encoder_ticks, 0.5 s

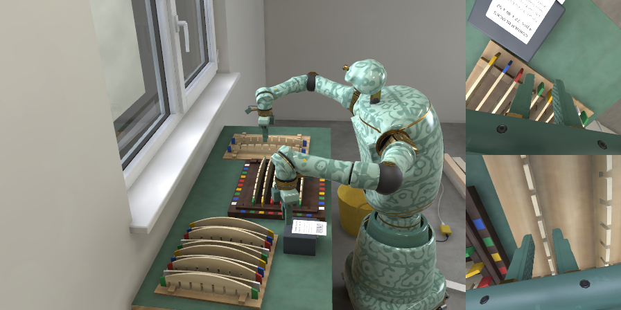R joints 119 58 -102 97 -118 106 16, 558 -335 95, 0 0 -100, -19 -98 0, 25. L joints 138 67 -113 91 141 -118 73, 534 438 165, -1 1 -100, -20 98 1, 25. Torso joints 164. Base. Camera 654 1621 1001, 3 -89 -45, -100 0 -6
3403,2708,892,3157,705,3256,2233,25,3612,2810,764,3084,3649,709,2883,25,164,0,0,2048

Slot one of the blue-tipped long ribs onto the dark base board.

3344,2707,872,3162,706,3161,2285,25,3615,2811,764,3085,3650,707,2885,25,164,0,0,2048
